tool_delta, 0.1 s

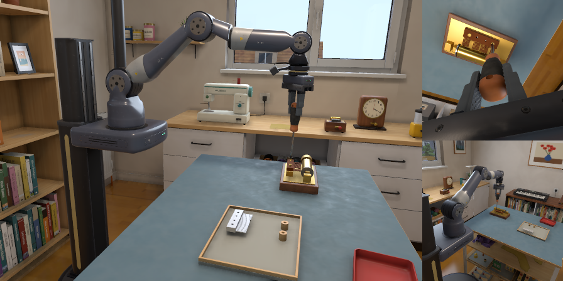R 290 180 1095, 1 100 0, -39 0 92, 31. Base. Camera 422, 0 26 97, 100 -2 0

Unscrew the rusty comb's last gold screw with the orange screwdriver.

R501501502500499449491 B500500500
